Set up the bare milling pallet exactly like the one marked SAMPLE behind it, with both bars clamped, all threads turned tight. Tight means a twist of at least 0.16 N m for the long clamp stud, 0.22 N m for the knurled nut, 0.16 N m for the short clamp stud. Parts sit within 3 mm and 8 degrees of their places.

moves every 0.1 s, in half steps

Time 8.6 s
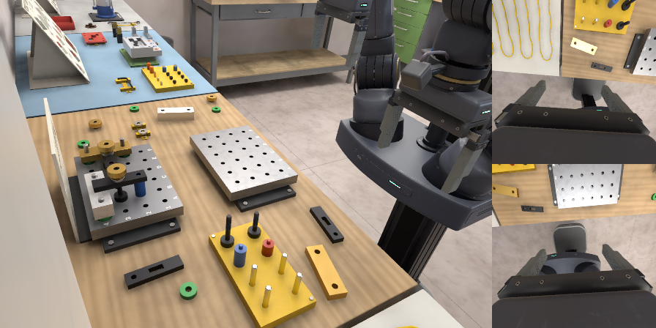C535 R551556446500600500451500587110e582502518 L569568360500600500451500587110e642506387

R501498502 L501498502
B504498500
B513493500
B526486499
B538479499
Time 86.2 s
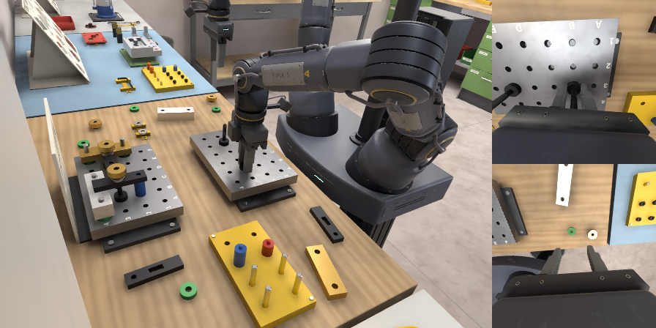C535 R482592522500600500452500588050e552505543 L509621425500600500527500404025e556535368

L502498500500610500500
L502498500500604500500
L502498500500568500500
hold
L502498499500504500500
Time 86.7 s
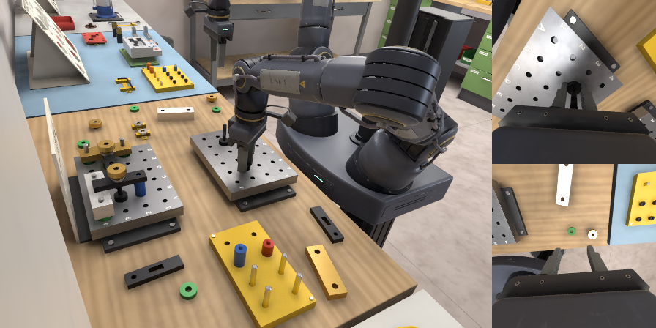C535 R482592522500600500452500588050e552505543 L509621425500600500460500408025e554540365

hold
hold
L502498500500500500510
L502498500500500500508
hold
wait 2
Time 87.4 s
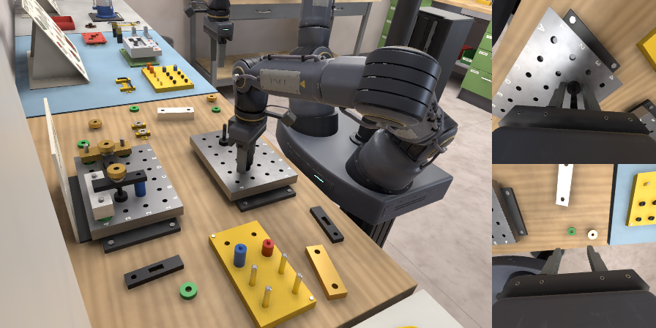C535 R482592522500600500452500588050e552505543 L509621425500600500460500409033e554540365

hold
L502498499500492500500
L502500499500456500500e501494504
L502500500500416502500
L502498500500394502500
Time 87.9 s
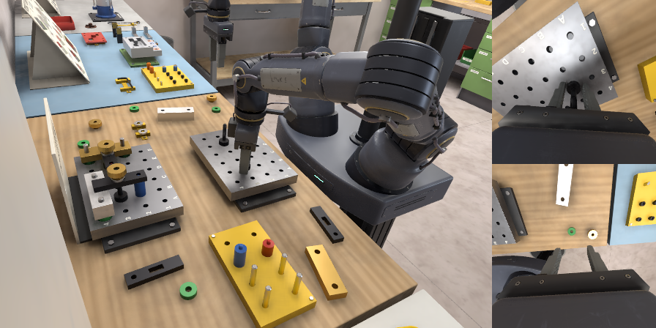C535 R482592522500600500452500588050e552505543 L508621425500600500498500400033e555538366

L502498500500388500500
L502498500500386500500e505472520
L502498500500390500500
L502498499500390500500
L502498499500388500500
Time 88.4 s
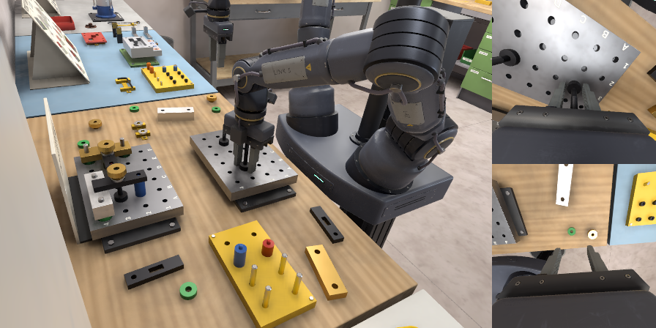C535 R482592522500600500452500588050e552505543 L508621425500600500584500446033e557530372

L504498501500392500500
L502498500500390500500
L502500500500390500500e506478524
L502500499500388502500
L502500499500390500500
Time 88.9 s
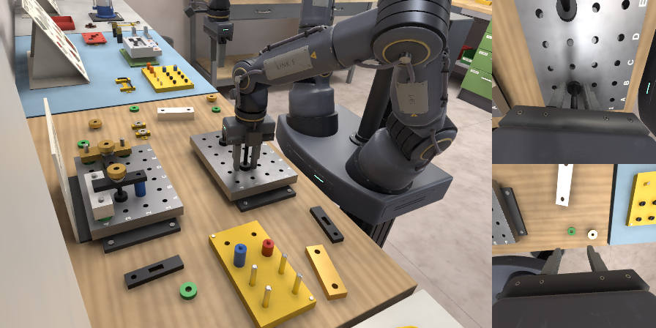C535 R482592522500600500452500588050e552505543 L509621425500600500594500533033e559523380

L502496500500390500500
L502498500500390500500
L502498500500388500500e506482526
L504500501500390500500
L502498500500388502500
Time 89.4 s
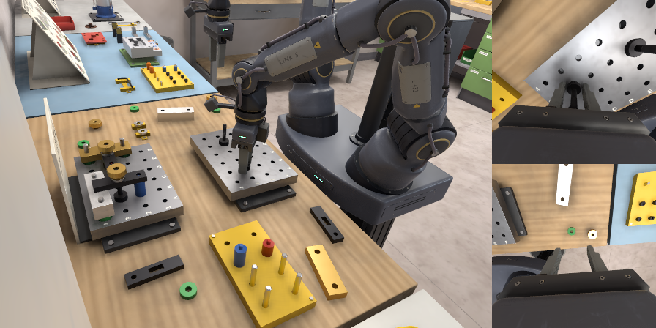C535 R482592522500600500452500588050e552505543 L509621425500600500513500599033e560517387

L502498499500392502500
L502498499500390500500
L502498499500390500500
L502498500500388500500e504486526
L502498500500388500500
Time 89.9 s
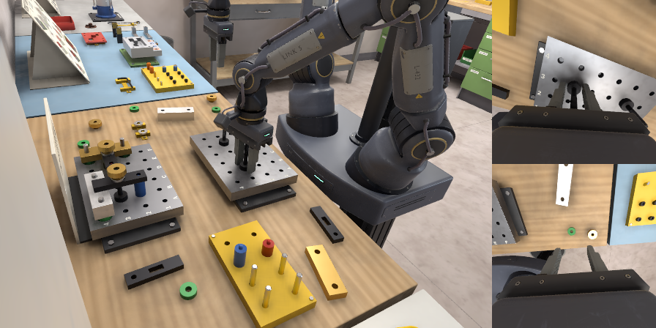C535 R482592522500600500452500588050e552505543 L509620425500600500431500572033e562513396

L502500499500390502500
L502500500500388502500
L504498501500388500500
L502498500500390500500
L502498499500398502500
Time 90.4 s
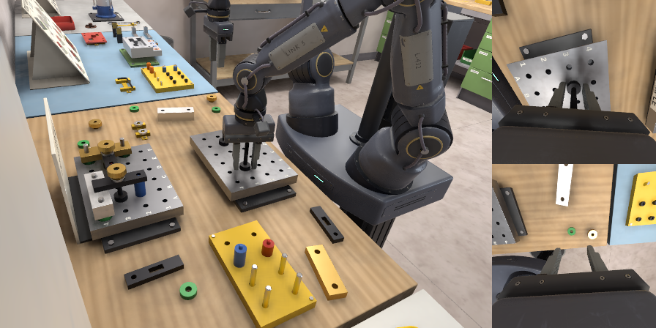C535 R482592522500600500452500588050e552505543 L508620425500600500404500471033e563509405

L502500499500434502500
L504498499500474500500
L504500499500496500500
L502498500500500500467
hold
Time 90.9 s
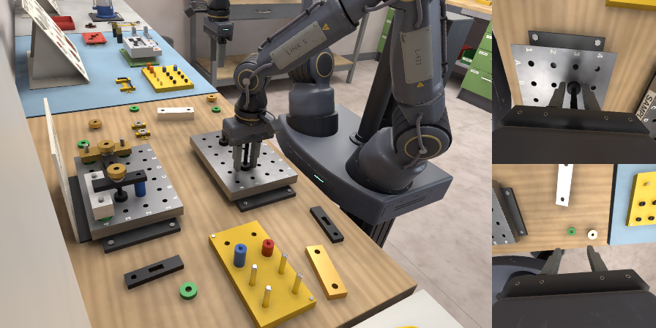C535 R482592522500600500452500588050e552505543 L508620425500600500412500452033e563509408

hold
hold
hold
hold
L502500499500508500500
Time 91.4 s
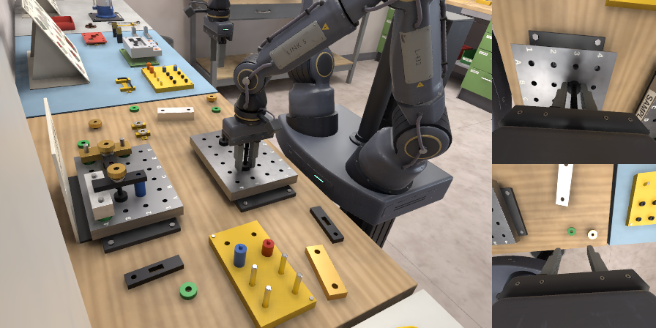C535 R482592522500600500452500588050e552505543 L508620425500600500412500453025e563509408

L502500499500544500500e497506477
L502500499500584500500
L502500499502606500500
L502500499500612500500
L502500499500614500500
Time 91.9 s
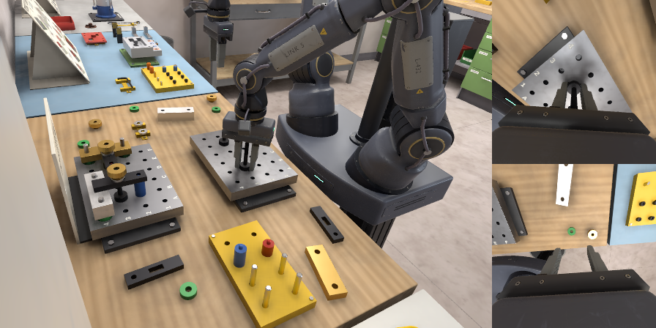C535 R482592522500600500452500588050e552505543 L509620425500600500405500531025e563511400

L502500499500610500500
L502500499500612500500
L502500499500612500500
L502500499500610500500e493518463
L502500499500612500500
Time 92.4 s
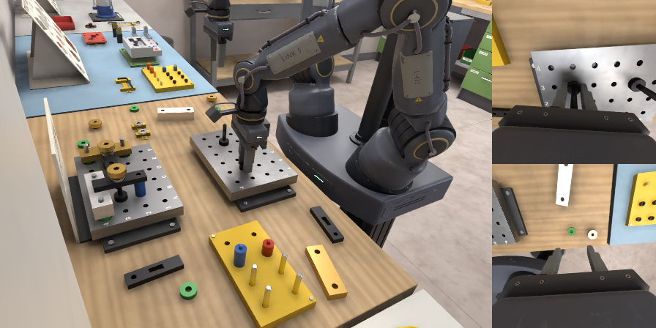C535 R482592522500600500452500588050e552505543 L509621425500600500475500597025e562514392

L502500499500612500500
L502500500500612500500
L502500500500612500500
L502500500500610500500
L502500500500610500500e492526467
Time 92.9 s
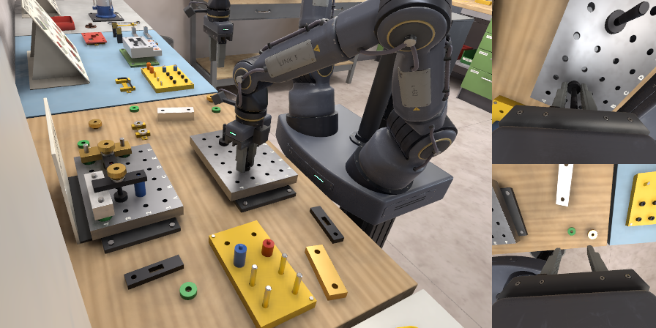C535 R482592522500600500452500588050e552505543 L509621425500600500569500573025e560519384

L502500500500612500500
L502500500498610500500
L502500500498612500500
L502500500500612500500
L502500500500612500500e491532469
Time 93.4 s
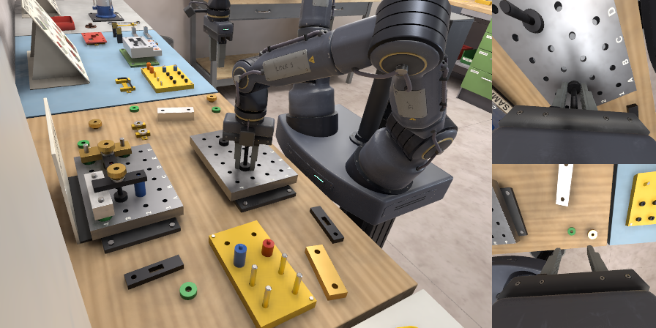C535 R482592522500600500452500588050e552505543 L509621425500600500598500483025e558525377

L502500500500612500500
L502500499500614500500
L502500499500612500500
L502500500500616500500
L502500500500614500500e490536475
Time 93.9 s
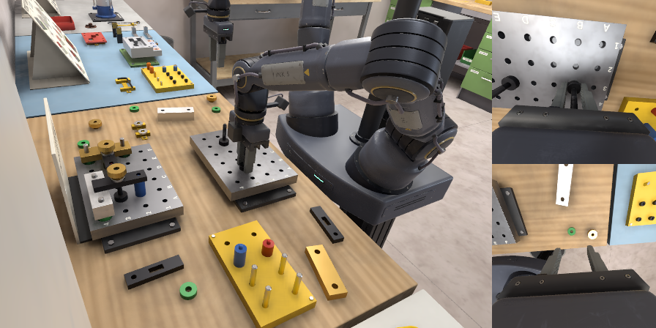C535 R482592522500600500452500588050e552505543 L508621425500600500539500408026e556533370

L502500500500614500500
L502500500500614500500
L504500499500608500500
L504500499500570500500
L502500499
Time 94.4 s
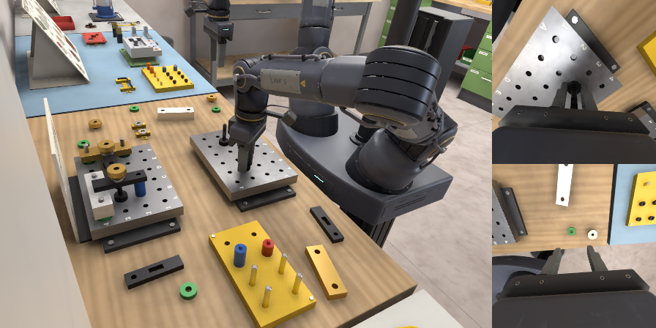C535 R482592522500600500452500588050e552505543 L509621425500600500461500408025e555540365

hold
hold
L502500500500502500510
L502500500500502500508e497508495
hold
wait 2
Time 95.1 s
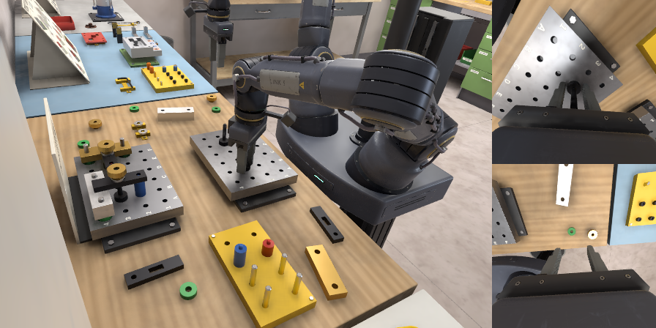C535 R482592522500600500452500588050e552505543 L509621425500600500460500408033e554541365

hold
L502486499
L502464499
L502440500
L502420500
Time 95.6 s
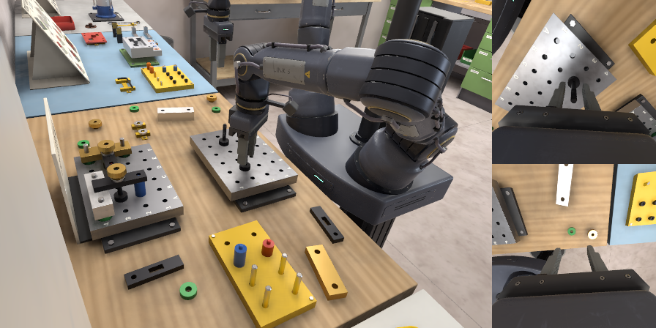C535 R482592522500600500452500588050e552505543 L509612425500600500460500409033e556538365

L504412491500492500491
L509416473500478500500
L518436445500458500500
L525466415500436500500e579472480
L530490396500420500500
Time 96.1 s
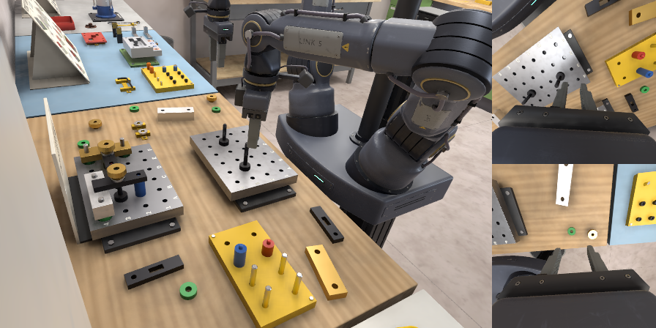C535 R482592522500600500452500588050e552505543 L512596411500600500495500400024e571528364

L532498388500414500500
L531498390500416500500
L533500393500416500500
L531500392500416500500
L531498390500416500500
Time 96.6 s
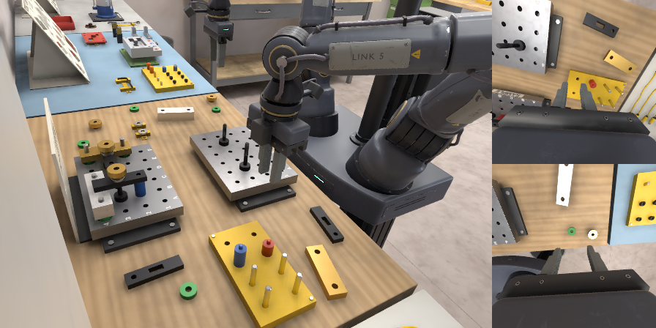C535 R482592522500600500452500588050e552505543 L520596383499600501566501425024e593521364

L531498390498416500500
L533500391498416500500
L529508400500422500500e525500500
L525524415500434500500
L518546443500456500500
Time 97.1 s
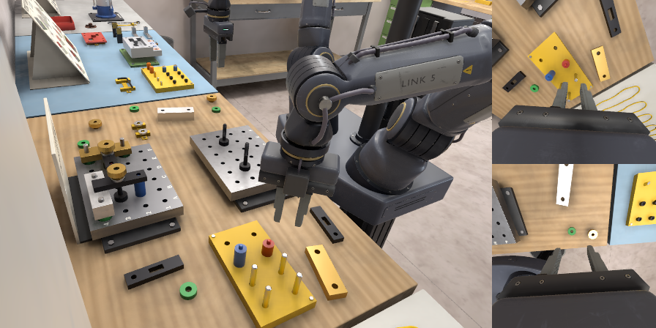C535 R482592522500600500452500588050e552505543 L526600357500600500599500483024e601519365

L509562471498476500500
L504566493
L502558500
L502540500
L502518500
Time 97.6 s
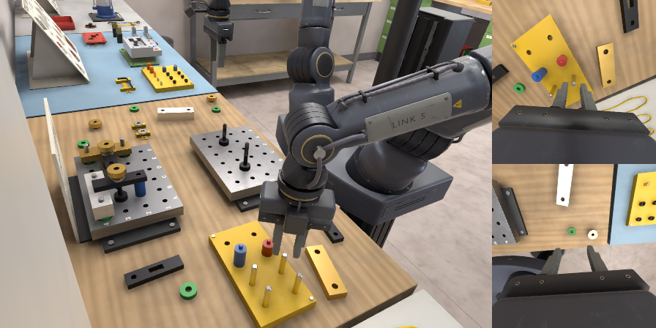C535 R482592522500600500452500588050e552505543 L527614355500600500599500489024e599524360

hold
L501500502
hold
hold
L502498500
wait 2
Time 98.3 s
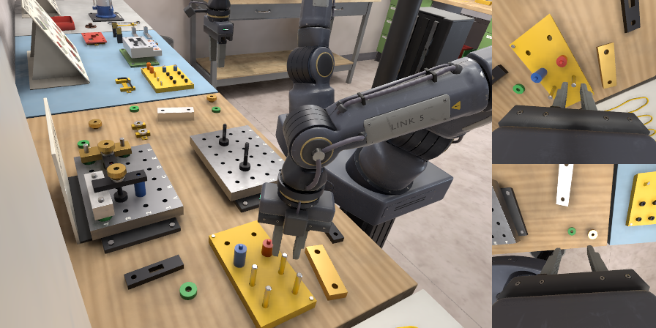C535 R482592522500600500452500588050e552505543 L527614355500600500599500489024e598524360

L501514502
L500528502
L500534502
L502526500
L504514501
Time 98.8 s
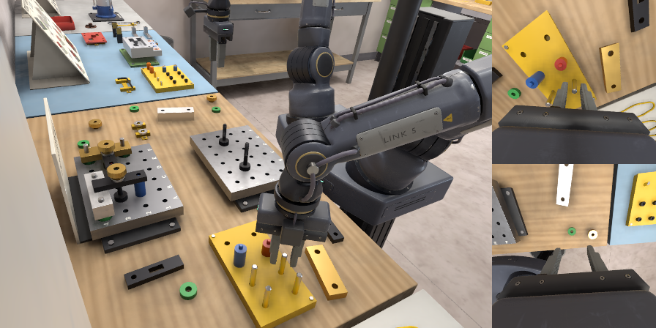C535 R482592522500600500452500588050e552505543 L527621355500600500599500489024e596526358

L504504501
hold
L502500500500500500476
hold
hold
hold
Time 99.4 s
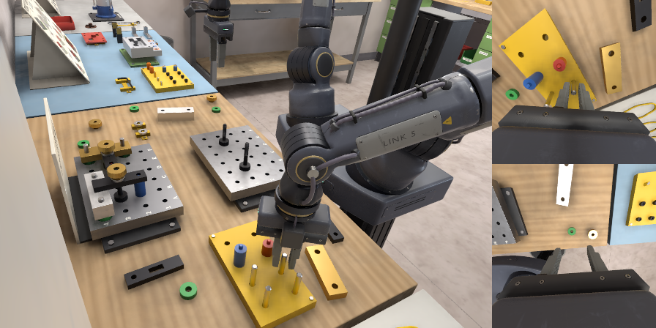C535 R482592522500600500452500588050e552505543 L527621355500600500599500489011e596527358

hold
hold
hold
hold
L501474502
L500450502500498500500
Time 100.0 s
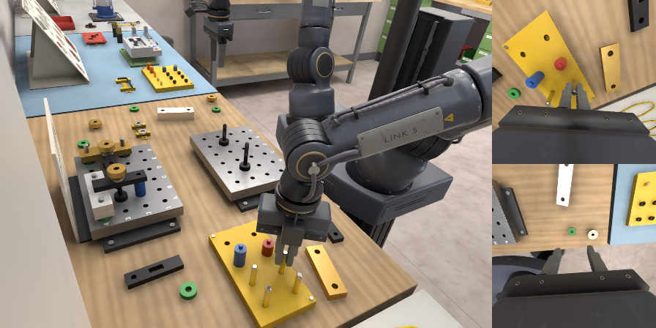C535 R482592522500600500452500588050e552505543 L527618355500600500599500489009e597526358

L498426508500494500500
L493422521500488500500e510474525
L481438553500470500500e494476523
L469462583500452500500e474482520
L463484600500442500500
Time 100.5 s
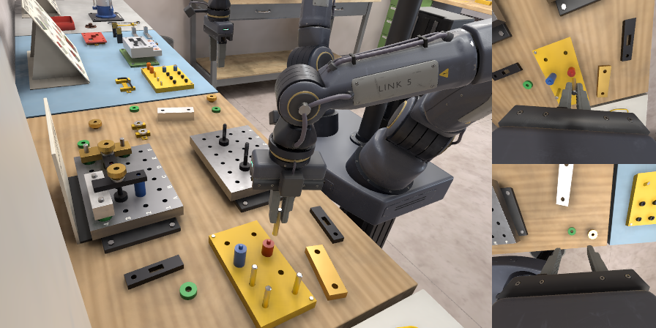C535 R482592522500600500452500588050e552505543 L522604367500600499599500515009e597519365

L460496605500438500500
L459500607502436500500
L459498607502434500500
L461498608500434500500
L462498604500436500500
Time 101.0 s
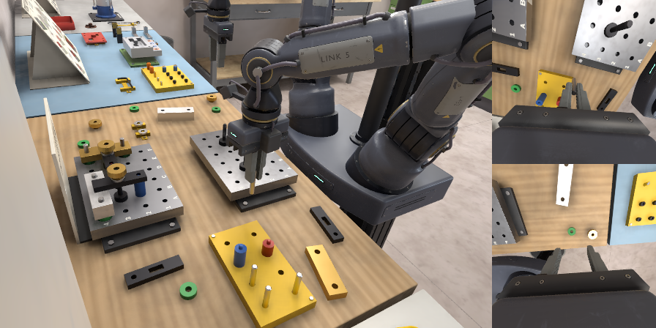C535 R482592522500600500452500588050e552505543 L511604395501600500574500567009e582517371

L460502603500438502500
L465506592500444502500
L480522557501464502500
L492536525502484500500e469516499
L501528504
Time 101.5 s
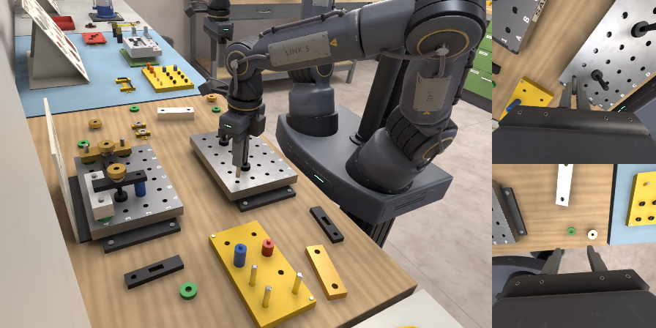C535 R482592522500600500452500588050e552505543 L505609411501600500548500588009e568519377

L502512500
hold
hold
hold
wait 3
L502504499
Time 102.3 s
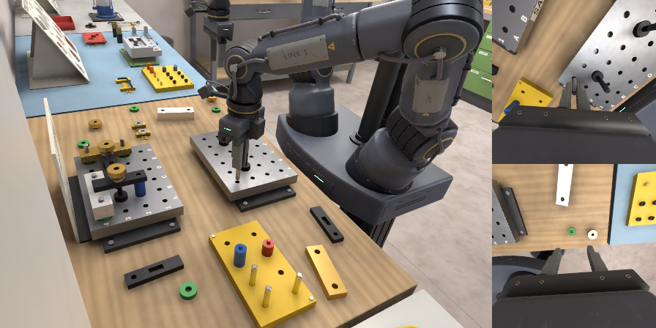C535 R482592522500600500452500588050e552505543 L505610411500600500548500588009e567520377

L502510499500500502500
L502512499
L502512499
L502518500
L502522500
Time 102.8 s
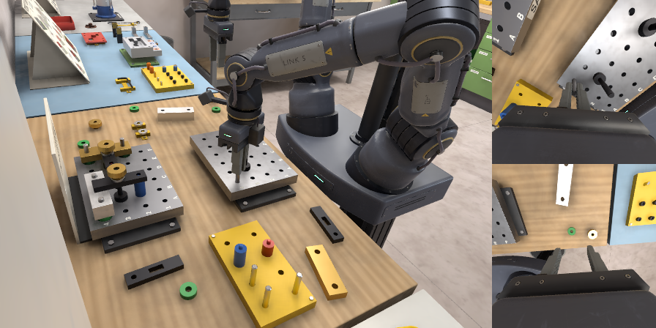C535 R482592522500600500452500588050e552505543 L505614411500600500548500588009e566520376

L502516500
hold
hold
L502500499500500500510
L502500499500500500508
hold
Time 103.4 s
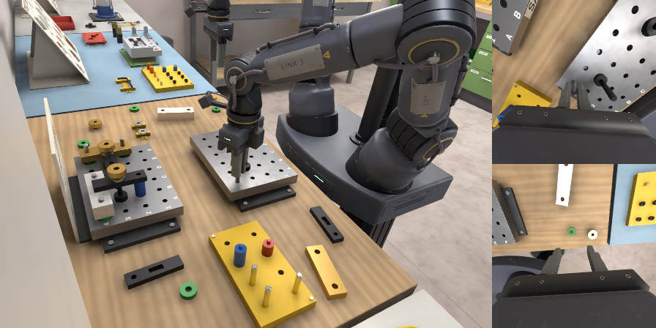C535 R482592522500600500452500588050e552505543 L505616411500600500548500588018e565521376

hold
hold
hold
L502488500
L502468500
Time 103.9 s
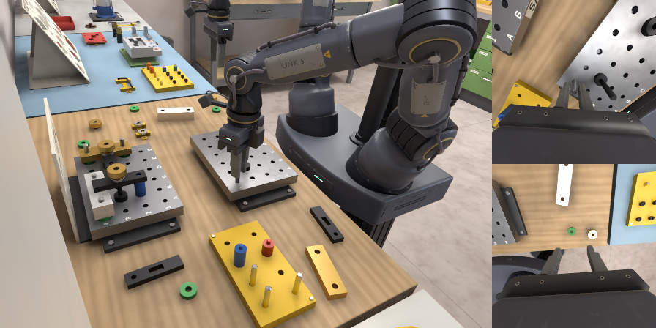C535 R482592522500600500452500588050e552505543 L505614411500600500548500588017e565521376

L503450488500498500507
L506442468500494500500
L510452441500488500500
L514474417502484500500
L518494401500482500500
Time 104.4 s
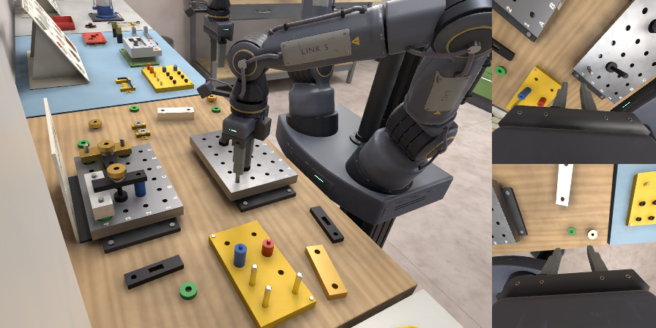C535 R482592522500600500452500588050e552505543 L506604397500600500540500592024e575517375

L517500395500482500500e539504477
L517500395500482500500e533506475
L517498395500482500500e530506480
L517498395498482500500e525506483
L517500399498482500500
